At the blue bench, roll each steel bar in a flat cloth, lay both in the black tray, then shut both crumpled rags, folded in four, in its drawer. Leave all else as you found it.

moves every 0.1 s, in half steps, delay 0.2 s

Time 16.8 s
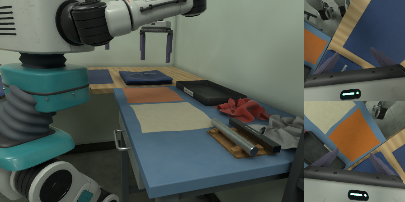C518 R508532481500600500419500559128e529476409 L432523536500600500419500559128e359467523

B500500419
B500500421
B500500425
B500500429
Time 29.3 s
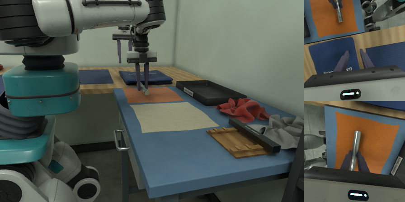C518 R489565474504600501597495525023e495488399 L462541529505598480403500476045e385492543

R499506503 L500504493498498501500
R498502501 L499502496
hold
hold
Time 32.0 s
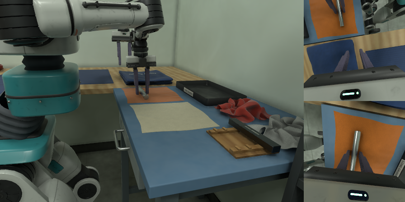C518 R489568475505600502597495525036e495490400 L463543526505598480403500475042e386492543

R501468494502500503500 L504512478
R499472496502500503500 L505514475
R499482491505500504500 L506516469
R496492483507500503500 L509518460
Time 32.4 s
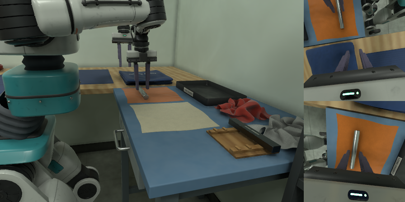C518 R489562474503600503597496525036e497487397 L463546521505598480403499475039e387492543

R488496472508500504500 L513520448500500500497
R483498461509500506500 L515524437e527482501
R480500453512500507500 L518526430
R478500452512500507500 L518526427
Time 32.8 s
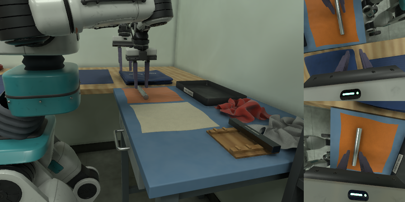C518 R487561468500600510597497525036e502485388 L466551511504598480403499475039e391490543

R478500457510500508500 L516528431499500498500
R480498467507500507500e516496456 L515528439
R484502477505500504500 L512528453
R490510485 L509530463
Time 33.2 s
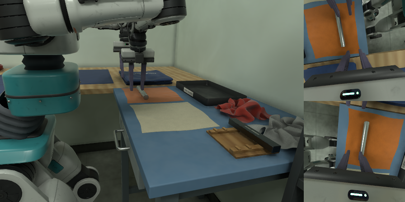C518 R482561459496598518597500525036e508485376 L470557496505598481403500475036e400487543

R493520493501498502500 L506532469
R495526496 L507534474
R495528496 L505532479e524498496
R495524496 L506526484e518496498
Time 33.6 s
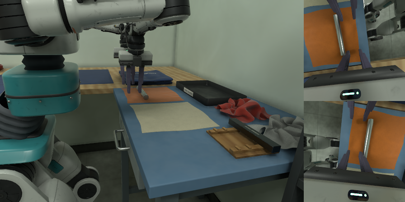C518 R481565457495598519597500526036e508487374 L472565488505598480403500475036e406487543

R498516497502500499500 L503516491
hold
L499502498
hold
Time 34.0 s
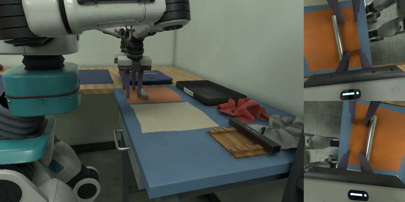C518 R480568456495598520597500526036e509488373 L472568486505598480403500475036e409486543

L500500500
R500502500
R501504502 L503504501
R501508502 L503508501
R503508501 L503508501
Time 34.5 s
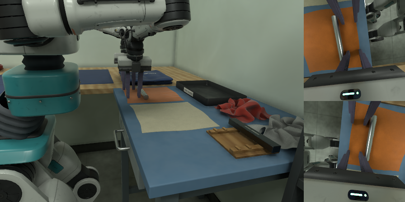C518 R480568456495598520597500526036e509489373 L472568486505598480403500475036e409487542

R503508501 L503508501
R503506501 L503506501
R503504501 L501504502
L501504502
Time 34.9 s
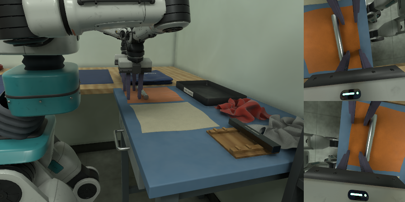C518 R481570456495598520597500526036e509489373 L473569486505598480403500475036e410487542

hold
R500504500
hold
R503504501500500500494 L501504502500500500495
L503504501
R506504501500502500490 L506504501500500500490
R506504501 L506504501
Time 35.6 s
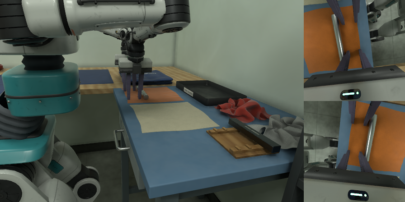C518 R481570457495598520597500526036e509490373 L473569486505598480403500475036e410487542

R506504501500500500493 L504504502500500500490
R506504501 L504504502500500500496
R506504501500500500496 L504504502500500500497
R506504501 L506504501
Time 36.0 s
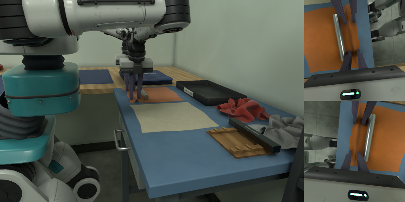C518 R482570457495598521597500525017e509490373 L474569487505598480403500475020e411487542

R506504501500500500495 L506504501500500500492
R507504500 L506504501
R504504499500500500497 L504504502498500501497
R506504501 L504504502
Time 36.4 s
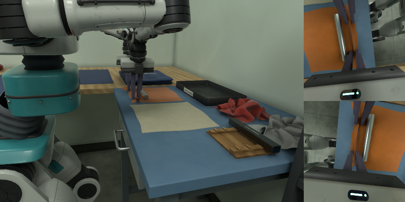C518 R483570457495598521597500525012e509490373 L475569487505598480403500474012e411487542

R506504501497500499497 L504504502500500500497
R506504501 L506504501
R504504499500500500500 L506504501
R504504499 L506504501
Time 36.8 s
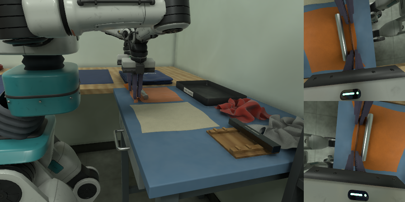C518 R484570458495598520597500525006e509490373 L476569487505598480403500474006e412487542

R504504499 L504504502
R503504501500500500490
hold
R502504499
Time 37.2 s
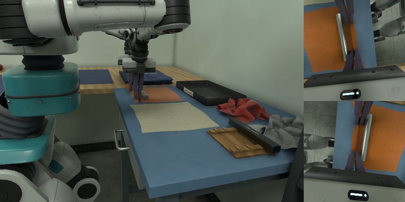C518 R485569458495598521597500525002e509490373 L477569487505598480403500475006e413487542

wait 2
R502502499 L504500502
R503498501 L504498502
R504494499 L504494502
R504492499 L506490501
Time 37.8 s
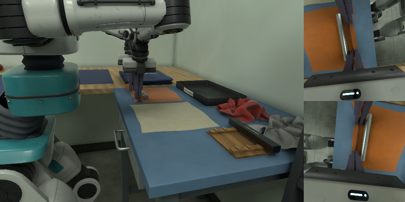C518 R485569458495598521597500525002e509490373 L477569488505598480403500474006e413487542

R506490501 L506488501
R506490501 L506490501
R506490501 L504490502
R507488500 L507490503
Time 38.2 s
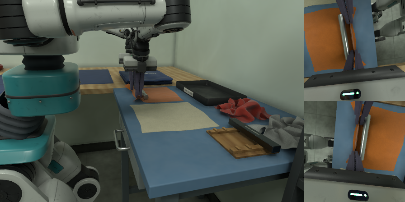C518 R486567458494598521597500525002e509489372 L478567488505598480403500474006e413486542

R508488502 L507488503
R508490502 L508488502
R508490502 L509490503
R509490503 L509490503
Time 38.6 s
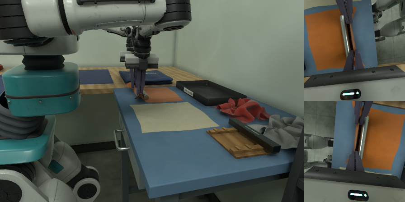C518 R487565458495598521597500525002e509488372 L479565488505598480403500474006e414485541

R511492502 L509492503
R511494502 L512494504
R511494502 L512496504
R512496504 L512496504
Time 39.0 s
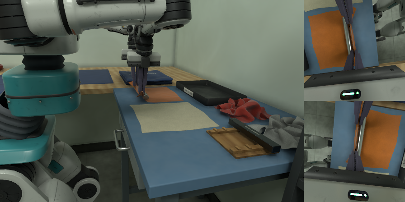C518 R489563459495598521597500525002e509488372 L482563489505598480403500474006e415484541

R514498503 L512498504
R513498501 L512498504
R514498503 L512498504
R514500503 L512498504
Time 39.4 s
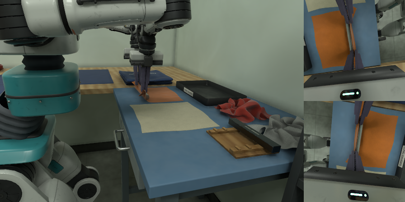C518 R492562459495598521597500525002e509488372 L484562489505598480403500475006e417484541

R512500504 L514500503e511490495
R514500503 L515502504
R515500504 L515500504
R515502504 L512502504
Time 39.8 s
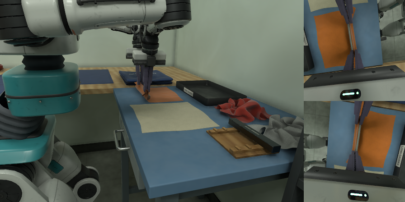C518 R495562460494598521597500525002e509488372 L487562490505598480403500474006e419483540

R511502502 L512502504
R508502502 L509500503
R506500501
L501500502
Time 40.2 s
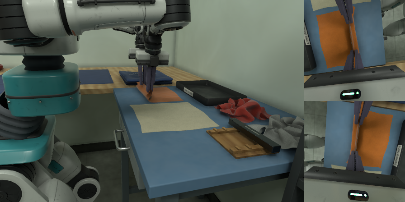C518 R498562461494598521597500525002e509489373 L490562491505598480403500474006e421483539

hold
hold
L503500501
L506500501
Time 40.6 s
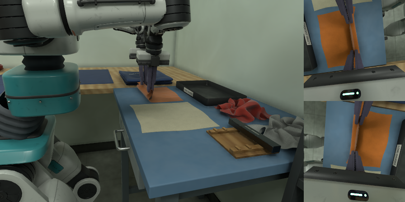C518 R498562461495598521597500525002e509489373 L490562491505598480403500474006e421483539

R502500499 L508500502
R503500501 L509500503
L509500503
R503502501500500500510 L509500503
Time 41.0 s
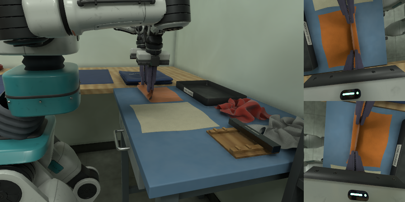C518 R498562461495598521597500525002e509489373 L492562491505598480403500474006e422483539

R503502501500500500504 L507500503
R504500499500500500508 L507500503500500500504
R506500501 L507500503
R508500502499500498514 L508500502500500500514
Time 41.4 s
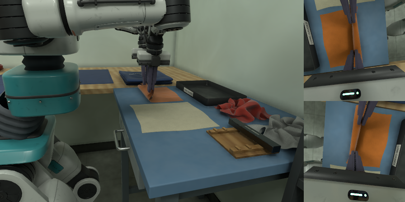C518 R499562461495598521597500525006e509489373 L494562492505598480403500475006e424483538

R509498503 L507500500
R509498503500500500510 L507498500500500500522
R509498503 L507498503
R511500502500500500509 L507498503500500500509
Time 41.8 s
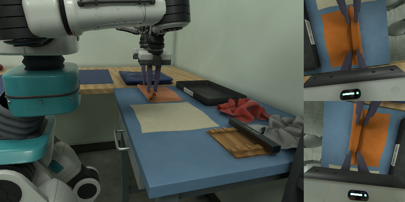C518 R501562462495598520597500525030e509489373 L495562492505598480403500475030e425483538

R509498503 L506500501
R509498503500500500505 L506500501500500500505
R507500503
R506500501 L503498501
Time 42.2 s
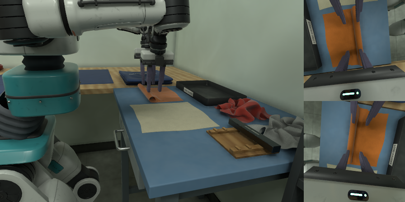C518 R503562462495598520597500525045e509489374 L496562493505598480403499475045e426483537

hold
hold
hold
R491500497500500500496 L489500498502500499496
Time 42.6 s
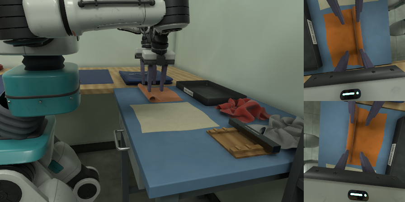C518 R504562462495598520597500525044e509489374 L497562493505598480403499475045e426483537

R479500495500500500491 L479500495502500499491
R471500493 L470500491500500500500
R468500492500500500485 L464500490498500501485
R466498492 L463500491
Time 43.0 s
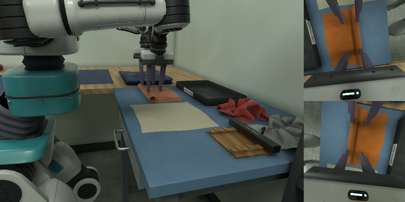C518 R501562462495598520597500525037e509489373 L494562492505598480403500475043e423483538

R466498492500500500496 L464498490500500500496
R470500491 L467498491
R473502492 L473500492
R478504493 L479506495
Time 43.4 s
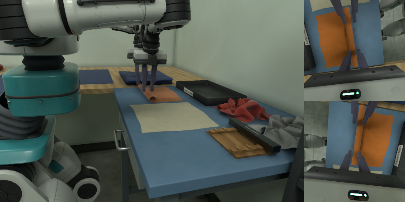C518 R493561460495598520597499525025e509488372 L485561490506598480403500474026e417484540

R485508496498500501497 L483510497500500500497e491498501
R489512498 L489510498
R492512498 L492510498
R497506499 L497508499
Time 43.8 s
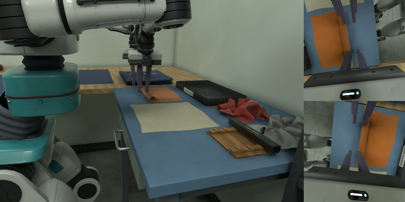C518 R490563459495598520597500525022e509488372 L482563489506598480403500474023e415484541

R506502501 L506502501
R512500504 L512500504
R515500504 L515500504
R518500505 L518500505
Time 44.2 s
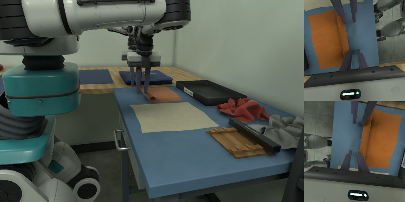C518 R490564459495598520597500525022e509489373 L482564489506598480403500474023e415484541

R521500505 L521500505
R521500505 L521502505
R521502505 L519502504
R517502503 L515502504
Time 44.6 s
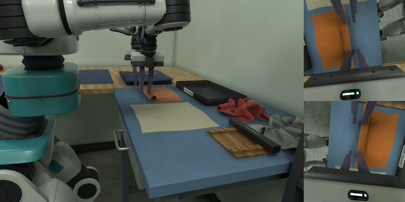C518 R494564460495598520597500525022e509489373 L486563490506598480403500474023e419484540

R511502502 L512504504
hold
hold
hold
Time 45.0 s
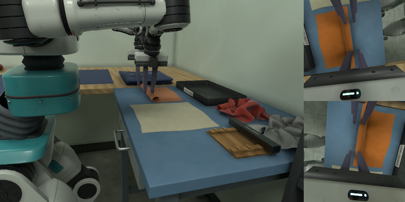C518 R497564461495598520597500525022e509490373 L489563491506598480403501474022e420483539

R506502501 L504504502
R509502503 L507504503
R512504504 L509504503
R512504504 L512504504
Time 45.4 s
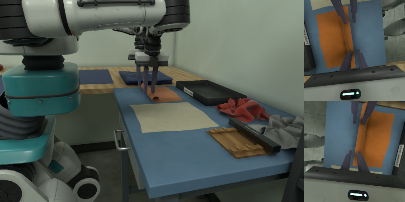C518 R498563461495598520597500525022e509490373 L490563491506598480403501474022e421483539

R515504504 L515506504
R515504504 L515504504
R518504505 L516504506
R518502505 L518504505
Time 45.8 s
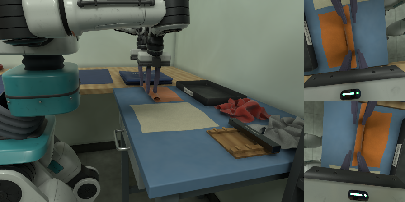C518 R500563462495598520597500525022e509490374 L493563492506598480403501474023e423483538

R519502507 L518504505
R519500507 L518502505
R521500505 L519500507
R521500505 L521500505
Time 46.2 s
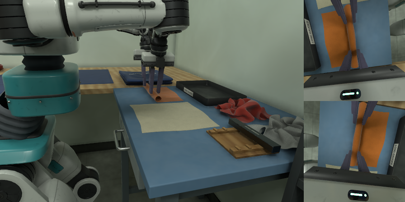C518 R504564463495598520597500525022e509491375 L496564493505598480403500474023e426484537

R521500505 L521500505
R521500505 L521500505
R519502504 L521502505e516494492
R518504505 L518504505
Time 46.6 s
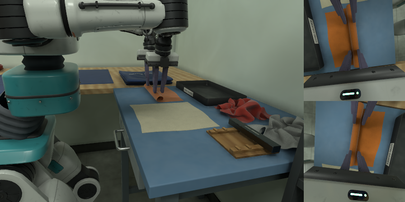C518 R509563464494598520597500525023e508492376 L501563494505598480403500474023e429484536

R518504505 L518504505500500500500
R518504505 L518504505
R518504505 L516504506
R515504504 L515504504
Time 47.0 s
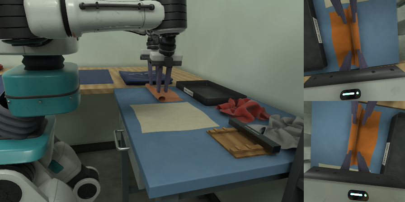C518 R513563465494598520597500525022e508492377 L505563495505598480403500474023e433483534

R512504504 L512504504
R511502502 L509504503
R509502503 L509504503
R507502503 L507504503
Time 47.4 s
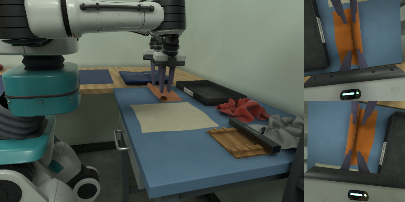C518 R516563465494598520597500525022e508493378 L508563496505598480403500474023e435484533

L504504502
hold
hold
hold
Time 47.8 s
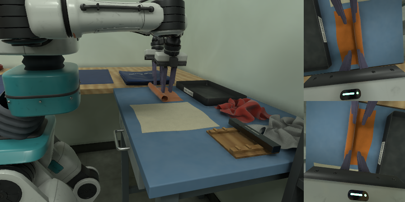C518 R517563466495598520597500525022e507493379 L509563496505598480403500474023e435484533

R500496500 L497498499
R500490500 L497492499
R500488500 L497488499
R497488499 L497488499
R491494497 L492492498
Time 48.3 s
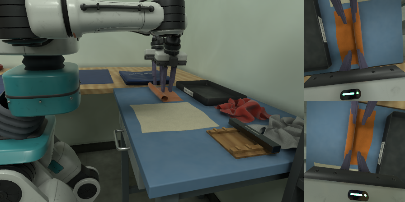C518 R517562466495598520597500525022e507492379 L509562496505598480403500474023e435483533

R482498495 L485498496
R474500493e502486489 L474500493
R467500494e502486489 L466500492
R463500491 L462500490
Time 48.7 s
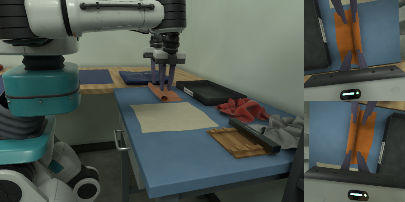C518 R514561465495598520597500525022e508490377 L506561495505598480403500474023e432483535

R462500490 L462500490
R466500489 L467500491
R473500492 L473502492
R482504495 L479506495
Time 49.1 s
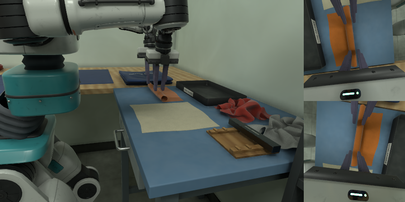C518 R506561463495598520597500525022e508489374 L498561493506598480403500474023e426482537

R486510497 L486510497
R489514498 L491512497
R493512497 L493510497
R499506498 L497506499
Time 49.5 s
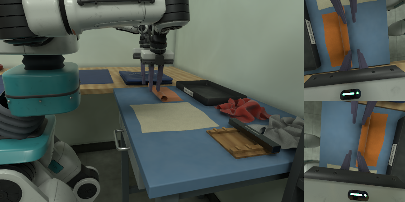C518 R502562462495598520597500525022e509489374 L494562492505598480403500474023e424483538

R503502501 L501502502
R504500502 L504502502
R507500503 L508500502
R508500502 L511500502
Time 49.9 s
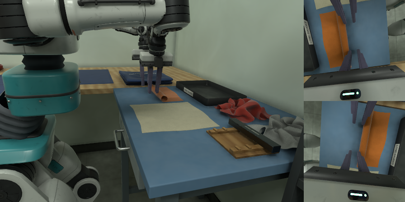C518 R502564462495598520597500525022e509489374 L494563492505598480403500474023e424484538

R511500502 L511500502
R512500504 L512500504
R515500504 L515500504
R517500503 L517500503
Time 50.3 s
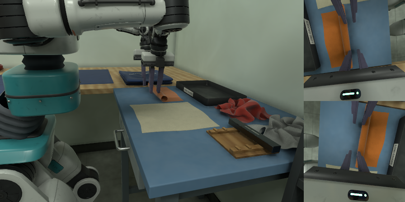C518 R504563462495598520597500525022e509490375 L496563493505598480403500474023e426484538

R518502505 L518502505
R519502507 L518502505e516494492
R519502507 L519504507
R521502505 L522504507
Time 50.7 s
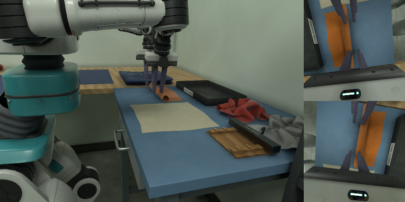C518 R508563463495598520597500525022e508490376 L500563494505598480403500474022e429483536

R523502506 L522504507
R523504506 L523504506
R523504506 L522504504
R523504506 L521504505
